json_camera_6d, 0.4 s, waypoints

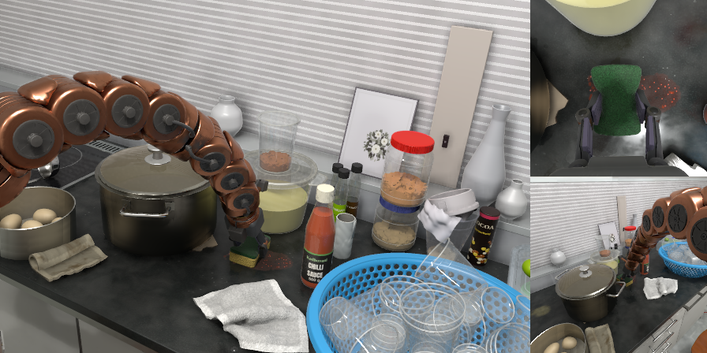R -33 162 1252, 10 64 76, 93 22 -31, 48. Camera 725, 6 -89 -45
{"arm": {"position": [-0.033, 0.162, 1.252], "rotation": [0.365, -0.733, 0.574, 0.925, 0.217, -0.311], "gripper": 0.048}}

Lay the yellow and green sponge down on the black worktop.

{"arm": {"position": [-0.018, 0.167, 1.247], "rotation": [0.363, -0.733, 0.575, 0.925, 0.212, -0.314], "gripper": 0.046}}
